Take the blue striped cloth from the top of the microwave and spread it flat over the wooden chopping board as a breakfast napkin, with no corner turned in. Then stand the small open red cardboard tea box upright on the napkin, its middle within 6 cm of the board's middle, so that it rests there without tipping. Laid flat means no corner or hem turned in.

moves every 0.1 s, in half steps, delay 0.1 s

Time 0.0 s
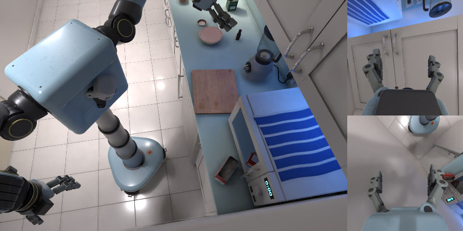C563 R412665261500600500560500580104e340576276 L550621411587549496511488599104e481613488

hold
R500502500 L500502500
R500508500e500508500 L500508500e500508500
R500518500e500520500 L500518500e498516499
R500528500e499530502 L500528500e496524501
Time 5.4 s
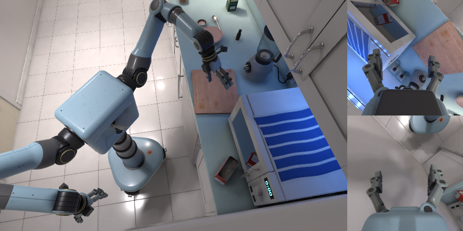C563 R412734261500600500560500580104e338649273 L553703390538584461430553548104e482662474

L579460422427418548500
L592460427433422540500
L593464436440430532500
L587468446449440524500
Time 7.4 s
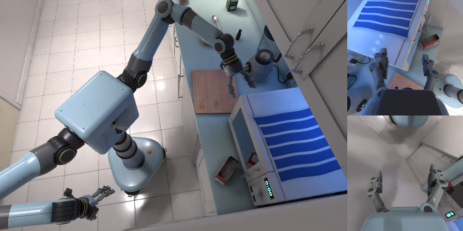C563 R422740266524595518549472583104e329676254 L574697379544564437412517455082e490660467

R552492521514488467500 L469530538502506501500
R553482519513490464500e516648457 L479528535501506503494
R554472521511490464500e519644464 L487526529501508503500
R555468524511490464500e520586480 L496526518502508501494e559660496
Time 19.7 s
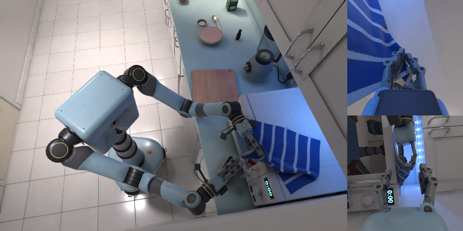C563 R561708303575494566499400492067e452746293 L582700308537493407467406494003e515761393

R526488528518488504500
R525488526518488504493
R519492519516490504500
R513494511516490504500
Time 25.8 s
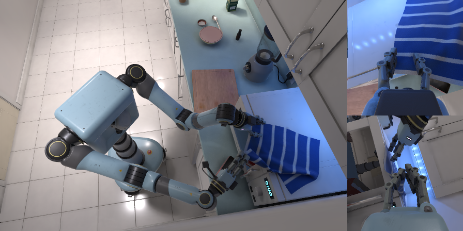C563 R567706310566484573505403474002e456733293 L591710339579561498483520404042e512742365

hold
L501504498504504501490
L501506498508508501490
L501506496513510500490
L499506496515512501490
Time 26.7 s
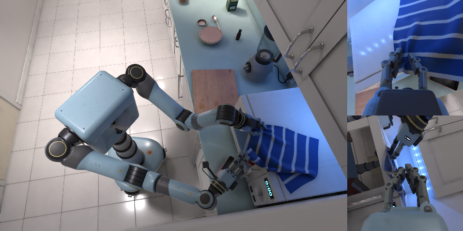C563 R567706310566484573505403474002e456733293 L591710339579561498473532409012e512742365

L501500498500500500494
hold
L499502497499502502495
L500504500
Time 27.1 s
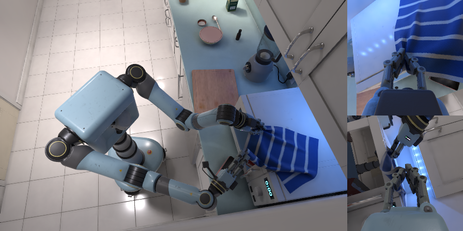C563 R567706310566484573505403474002e456733293 L592709338579561498473532409000e512742365

L500504500
L500500500500500500500
L495490502
L487478506
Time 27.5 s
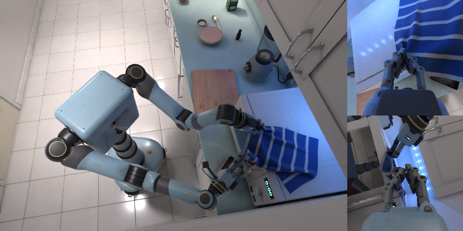C563 R567706310566484573505403474002e456733293 L592709338579561498473532409000e512742365

L480464510
L477460511
L485470507
hold
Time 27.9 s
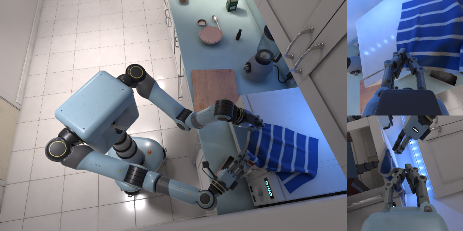C563 R567706310566484573505403474002e456733292 L588703340579561498473532409000e512739364

hold
L498500499
hold
L497498501500500500540
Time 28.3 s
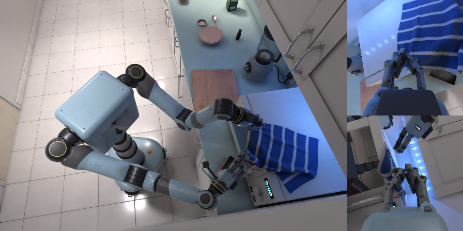C563 R567706310566484573505403474002e456733293 L588702340579561498473532409000e512738363

L499498502500500500540
L500498500500500500540
L500500500500500500538
hold
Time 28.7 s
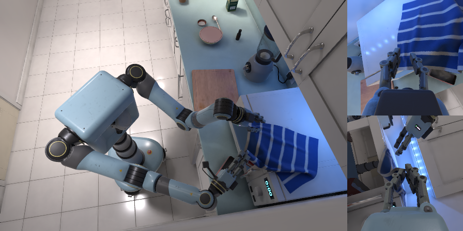C563 R567706310566484573505403474002e456733293 L588702340579562498473532409033e512738363

hold
L497498501
hold
L503502497496496501500
L515508493489488502500
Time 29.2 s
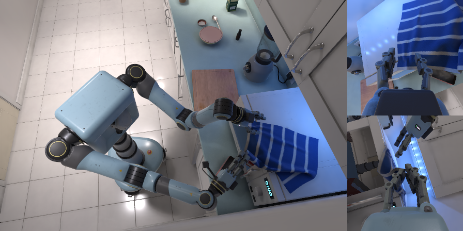C563 R567706310566484573505403474002e456733293 L588703340579562498474531409050e512738363

L525520490482480502500
L527534489478478501500
L520538490482482502500
L510530495489490500500
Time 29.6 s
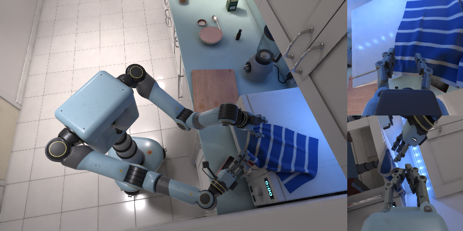C563 R567706310566484573505403474002e456733293 L593709338578563501486519403050e512739364

L503518499
L497508501
L501508504
L505508510
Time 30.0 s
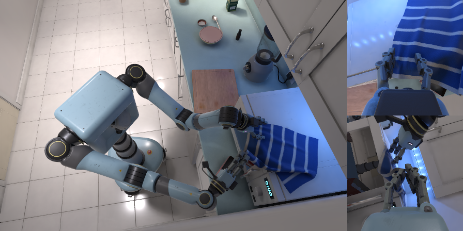C563 R567706310566484573505403474002e456733293 L593710338578562501488517402050e512740364

L512508519
L520508528
L524508534
L527510537
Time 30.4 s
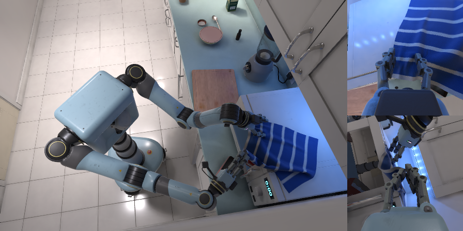C563 R566705310566484573505403474002e456733292 L595710341578562500487516402051e513740366

L526510535
L518510528
L510510519
hold
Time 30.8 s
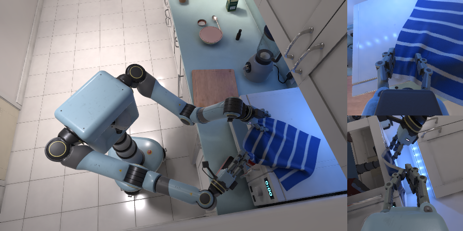C563 R567705310566484573505403474002e456733293 L599710347578562500488516402050e517740372

hold
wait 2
L502508501506502502490
L502508501509506503490
L502508501512508502490
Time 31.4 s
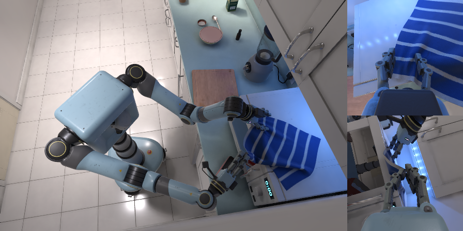C563 R567706310566484573505403474002e456733293 L599710348578562500487516402050e517740373

L500508500514508503490
L501508498516510502490
L501508498516512502490
L501508498514512503490
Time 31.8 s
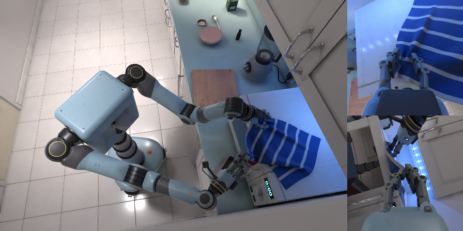C563 R567706310566484573505403474002e456733293 L599709347578562501481525405028e517740372

L500506500512510502490
L501506498508506503490
hold
R500500500 L501506498501500503495
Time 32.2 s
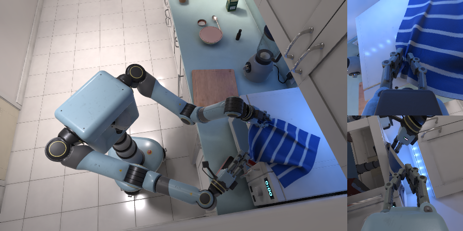C563 R567705310566484573505403474002e456733293 L599709347578562501476531408011e517740372

L501504498501500503495
hold
hold
hold
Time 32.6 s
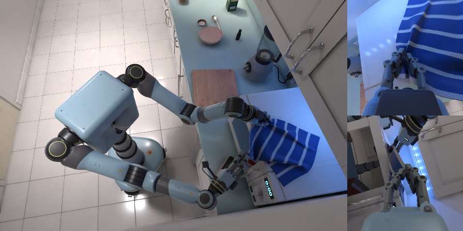C563 R567706310566484573505403474002e456734293 L599709347578563502476532408003e517739372

hold
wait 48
L499502497
L494492500
L487480500
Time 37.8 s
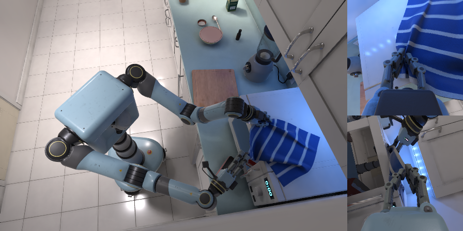C563 R567706310566484573505403474002e456734293 L599709347578563501476532408003e517739372

L482464504
L477460505
L484470503
hold
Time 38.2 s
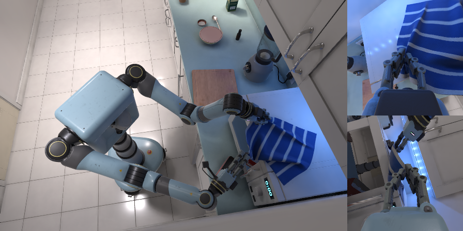C563 R567706310566484573505403474002e456733293 L596702348577563501476532408003e518735370

hold
hold
hold
L497498501
R498494499 L504508501
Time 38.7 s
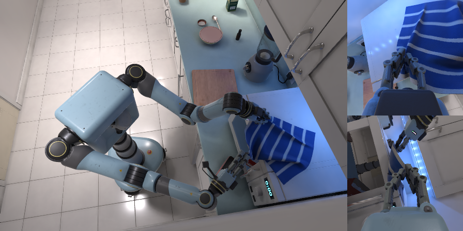C563 R567706310566484573505403474002e456734293 L596702347577563501476532408003e518735370

R499488497497502501500 L513528498
R499482497494502504500 L518536498
R499480497494502504500 L515530499
R499478497494502504500 L506514500499500497515
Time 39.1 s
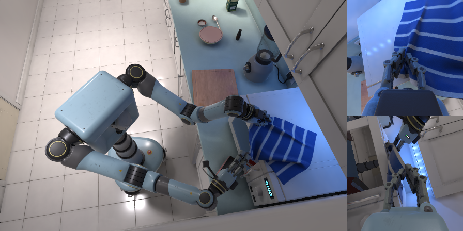C563 R567703310567487573507403477002e456733292 L598708347577563501475532408003e517738371

R499480497496502505500 L500508500
R499478497496502505500 L497504501494496500527
R498478499497502503500 L499502504487490500500
R500478500497502503500 L499502504483486500519
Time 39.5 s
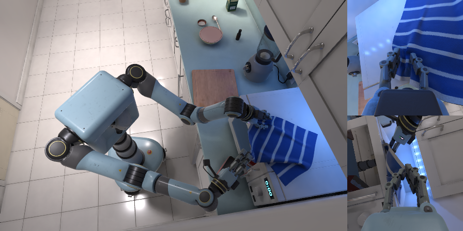C563 R567699309569492572510403480002e456729292 L599709347578563501479528406032e517740372

R500478500 L501502503481484500500
R500476500497502501500 L501502503485488501500
R500478500497502503500 L500502500
R500476500497502503500 L497498501
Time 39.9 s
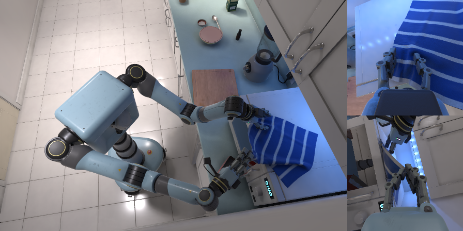C563 R567694309570494571511402481002e457726291 L599709348578563501486518403046e518740372

R500478500497502503500 L497492501
R501476498497504501500 L497478503506506496497
R500474500 L494462506517516489500
R499470502500502500500 L490452511526528482500
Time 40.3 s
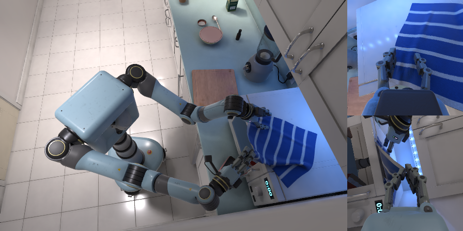C563 R568691308571497570512402483002e457724291 L599707348579562500484521404044e518739372

R499470502500502500500 L486452514533534480500
R499470502 L481460519536538477500
R500470500500502500500 L475468523537538475500
R500470500 L469478527537540475500
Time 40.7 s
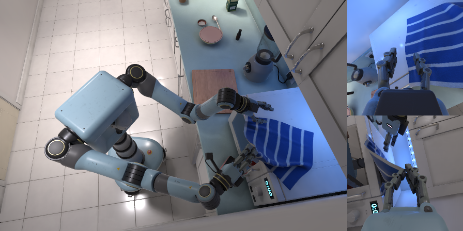C563 R568685309572497570512402483002e458720291 L595698351586550493467546417043e518741374

R500470500500504500500 L466484528539542476500
R499470502 L465492528539542474500
R499470502 L463496527539542474500
R499472502501502498500 L458500521541544474500
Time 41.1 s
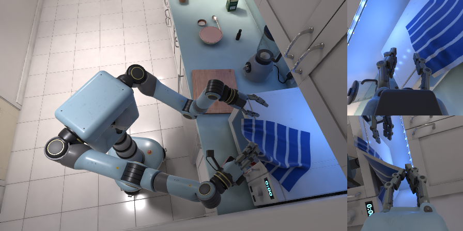C563 R568679309573497568512402483002e458716291 L589696357591537479458572445043e519749385

R500478500 L456504516541544474500
R500486500 L455512507541544474500
R498492499 L458520500539544476500
L462528493539542476500
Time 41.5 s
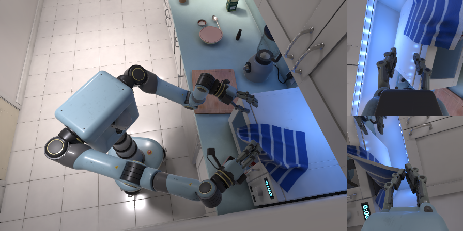C563 R568675309574496568511402482002e458713291 L580697359588529462462591481043e521756403

L469536491539542476500
L476540491538542477500
L483538494535540479500
L489530496533538478500
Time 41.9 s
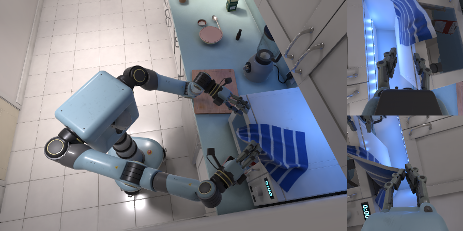C563 R568675309574496568511402482002e458713291 L574704357580527446478596516043e519759423

L493522495533538480500
L495512496524528485500
L498504499511514493500
hold
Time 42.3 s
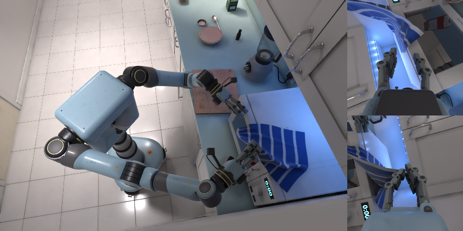C563 R568675309574496567511402482002e458713291 L573708356570529435497592538043e518755439

L499500502500502500500
hold
hold
L500498500
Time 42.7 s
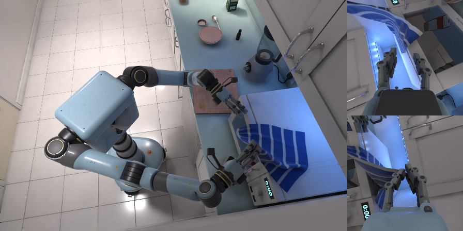C563 R568675309574496568511402482002e458713291 L573708356569529434497592538043e517755440

hold
L500498500499496502508
L502498494500482519500
L500498487498468535514
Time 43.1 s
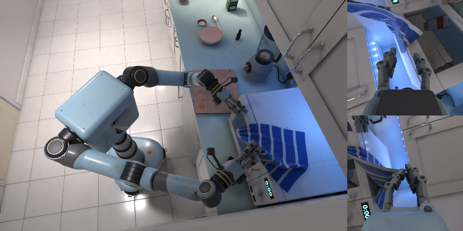C563 R568675309574496567511402482002e458713291 L573708357570530436495592538049e518755440

L492502474490454539500
L482510468482444534508
L472518471471444521500
L472526477465450509509
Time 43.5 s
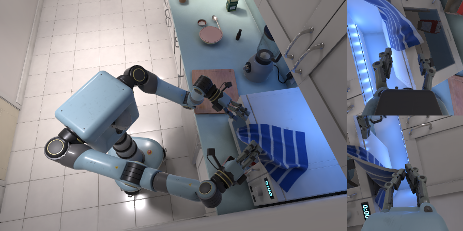C563 R568675309574496568511402482002e458713291 L571709352578543455463590521066e519760406

L481534481465466492500
L495534477468482482503
L511524474478498479500
L523514472486508480500
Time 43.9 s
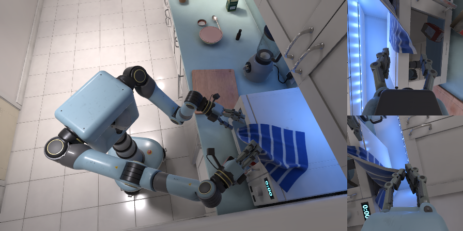C563 R568675309574496568511402482002e458713291 L569716346588527462467594491074e500776388

L532506471
L533504474498504495500
L526500482
L515498488501500498490
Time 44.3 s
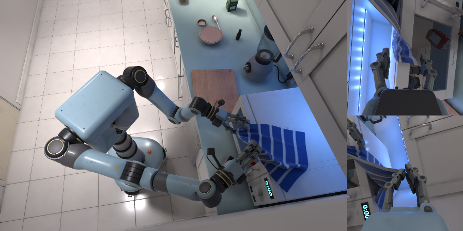C563 R568675309574496567511402482002e458713291 L576717341588521458472596490074e500777390

L503490497
L493480502500500500476
L486474503
L486470503498500499486
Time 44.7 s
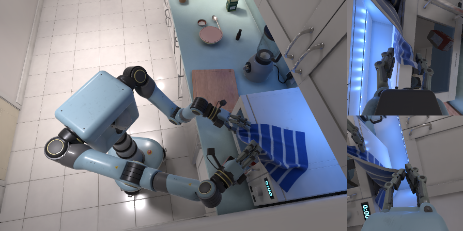C563 R568675309574496567511402482002e458713291 L575714341588521458472596490050e501775388

L487472502
L489476502500500500500
L493484502
hold
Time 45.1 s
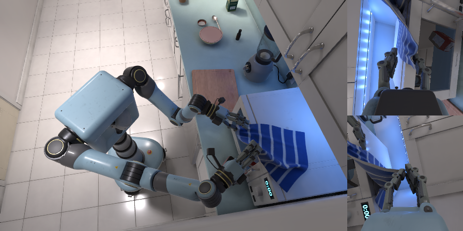C563 R568675309574496567511402482002e458713291 L573710341589521458473596489040e502773385

hold
L498504499500500500460
L496508499
L496510501
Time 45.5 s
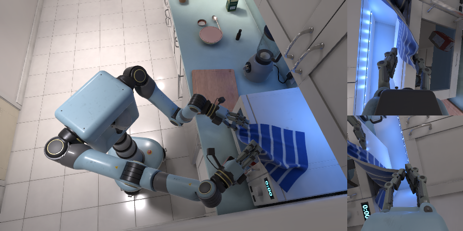C563 R568675309574496568511402482002e458713291 L573710341588521458473596490034e502773385

L496510501
L496508501
R498498499501500503500 L496502499497502501500
R491496497510500512500 L493492502488506510500
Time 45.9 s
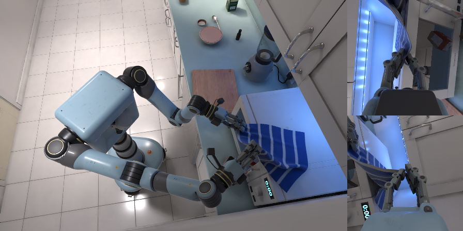C563 R568675309574496567512402482002e458713291 L572712341588521458472595489002e500774386

R481496493522502523500 L489480507475512521500
R465494485526502528500 L479458516470516530500
R450492480528502529500 L471442521469518533500
R441488475528502529500 L462432523471518534500
